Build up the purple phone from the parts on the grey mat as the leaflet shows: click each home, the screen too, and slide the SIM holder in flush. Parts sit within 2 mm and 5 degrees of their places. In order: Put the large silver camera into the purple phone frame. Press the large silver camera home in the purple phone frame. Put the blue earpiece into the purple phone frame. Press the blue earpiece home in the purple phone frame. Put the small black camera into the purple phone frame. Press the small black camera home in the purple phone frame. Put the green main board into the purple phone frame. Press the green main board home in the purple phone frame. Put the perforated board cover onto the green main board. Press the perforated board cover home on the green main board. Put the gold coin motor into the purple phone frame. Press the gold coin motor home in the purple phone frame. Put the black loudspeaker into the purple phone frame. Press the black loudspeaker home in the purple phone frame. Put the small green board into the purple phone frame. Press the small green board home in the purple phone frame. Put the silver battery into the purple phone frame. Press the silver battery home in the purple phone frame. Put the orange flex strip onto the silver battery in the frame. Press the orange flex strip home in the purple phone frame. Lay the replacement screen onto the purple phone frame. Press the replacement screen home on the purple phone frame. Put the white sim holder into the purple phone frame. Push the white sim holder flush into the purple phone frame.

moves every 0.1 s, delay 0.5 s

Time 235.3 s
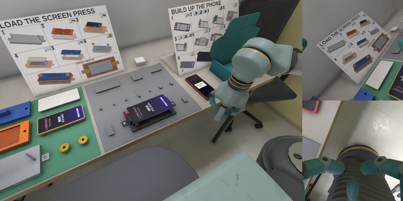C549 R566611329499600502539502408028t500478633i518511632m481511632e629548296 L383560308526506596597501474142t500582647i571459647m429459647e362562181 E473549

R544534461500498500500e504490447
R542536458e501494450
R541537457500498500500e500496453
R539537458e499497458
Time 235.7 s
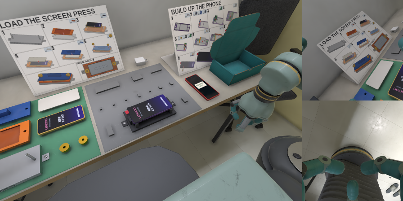C549 R585619321499600500538500407028t500478633i518511632m481511632e634543274 L382560308526506596597501474142t500582647i571459647m429459647e362562181 E473549

R537535460500498500500e498498463
R533531465e497501471
R527525470e497501477
R518516480500499499500e498502486
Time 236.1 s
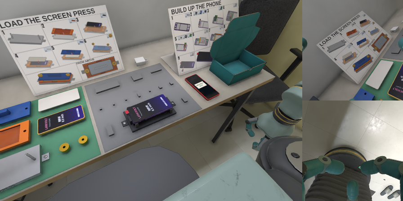C549 R599631309499600500540500408028t500478633i518511632m481511632e635540258 L382560308526506596597501474142t500582647i571459647m429459647e362562181 E473549

hold
hold
hold
hold
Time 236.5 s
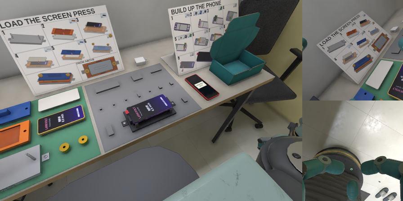C549 R609642297499600500541500409028t500478633i518511632m481511632e634540247 L382560308526506596597501474142t500582647i571459647m429459647e362562182 E473549

hold
hold
R499499500
hold
hold
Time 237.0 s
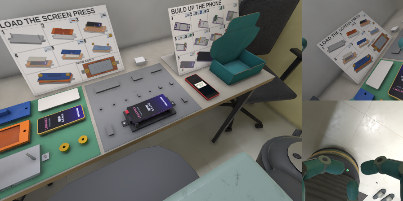C549 R612644294500600500542500409028t500478633i518511632m481511632e634540245 L382560308526506596597501474142t500582647i571459647m429459647e362562182 E473549

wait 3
R499500499500500501500
R496501500499499503500e501498505
R492503501499498505500e501496512
R488504501498498507500e501494519
R484506503497498509500e502494523
R480507503497498511500e501495528
R476509505497498513500e501495533
